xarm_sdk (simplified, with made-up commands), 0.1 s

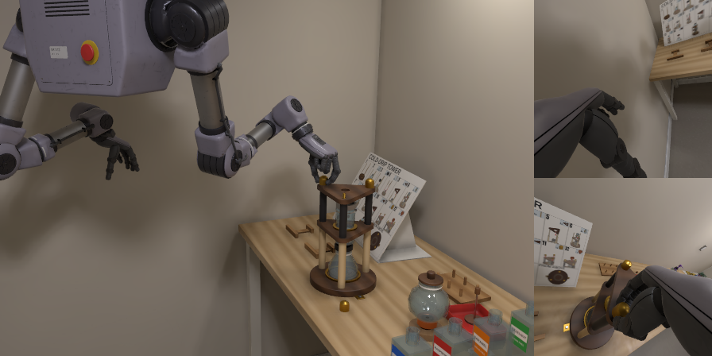R 496 -320 301, 0 0 -100, 6 -100 0, 18, tips 14 30 124, 22 63 125, 5 63 125, -12 42 56, -28 40 52. L 333 307 291, 0 -1 -100, -100 0 0, 96, tips 15 12 123, 26 -105 124, 5 -106 125, -16 -106 122, -40 -102 103. Base. Camera -827 -835 706, 85 45 -27, 47 -88 -1
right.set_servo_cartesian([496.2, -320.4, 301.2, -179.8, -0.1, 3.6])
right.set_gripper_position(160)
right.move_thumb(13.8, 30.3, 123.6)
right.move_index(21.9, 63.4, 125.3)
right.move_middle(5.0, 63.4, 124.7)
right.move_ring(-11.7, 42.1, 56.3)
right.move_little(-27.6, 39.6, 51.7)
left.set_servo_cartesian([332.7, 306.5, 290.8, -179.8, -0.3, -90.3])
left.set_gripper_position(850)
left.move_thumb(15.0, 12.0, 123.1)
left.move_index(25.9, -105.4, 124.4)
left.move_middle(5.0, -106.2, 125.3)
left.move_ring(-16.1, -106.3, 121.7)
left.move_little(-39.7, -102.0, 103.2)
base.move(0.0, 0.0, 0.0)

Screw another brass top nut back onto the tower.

right.set_servo_cartesian([497.5, -321.0, 303.1, -180.3, -0.1, -18.3])
right.set_gripper_position(27)
right.move_thumb(15.8, 37.9, 121.6)
right.move_index(21.9, 59.5, 123.8)
right.move_middle(5.0, 59.9, 123.2)
right.move_ring(-11.6, 42.7, 56.2)
right.move_little(-27.6, 40.1, 50.7)
left.set_servo_cartesian([332.9, 306.3, 290.8, -179.8, -0.4, -90.3])
base.move(0.0, 0.1, 0.0)
